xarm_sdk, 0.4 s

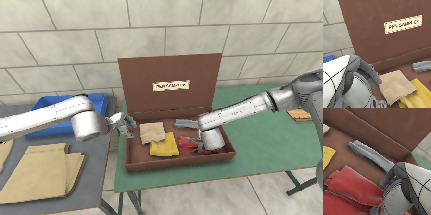R 534 -261 835, 0 0 -100, 95 -31 0, 20, tips 15 22 122, 18 69 123, 7 48 72, -11 45 65. L 540 74 994, 0 -44 -90, -100 0 0, 35, tips 14 -25 134, 25 -76 135, 7 -76 135, -11 -44 72. Base. Camera 135 -10 1511, 72 -9 -69, -12 -99 0
right.set_servo_cartesian([533.6, -261.1, 834.9, -179.9, 0.0, 72.1])
right.set_gripper_position(164)
right.move_thumb(15.1, 22.3, 121.8)
right.move_index(18.0, 69.0, 123.3)
right.move_middle(6.7, 48.0, 71.8)
right.move_ring(-10.5, 45.0, 64.5)
left.set_servo_cartesian([540.0, 74.2, 994.1, 179.9, -26.0, -89.9])
left.set_gripper_position(285)
left.move_thumb(14.4, -25.3, 134.1)
left.move_index(25.3, -76.3, 135.4)
left.move_middle(6.7, -76.3, 135.3)
left.move_ring(-10.8, -43.6, 71.6)
base.move(0.0, 0.0, 0.0)

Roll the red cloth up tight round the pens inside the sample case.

right.set_servo_cartesian([533.5, -261.0, 835.8, -179.9, 0.0, 72.0])
right.set_gripper_position(39)
right.move_thumb(15.0, 26.5, 121.6)
right.move_index(18.4, 64.5, 121.7)
right.move_middle(6.7, 47.0, 73.3)
right.move_ring(-10.5, 44.0, 65.5)
left.set_servo_cartesian([540.1, 74.0, 994.0, 179.9, -26.0, -89.9])
left.move_thumb(14.6, -25.4, 134.1)
left.move_index(26.0, -76.2, 135.8)
left.move_ring(-10.8, -43.8, 71.0)
base.move(0.0, 0.1, 0.0)
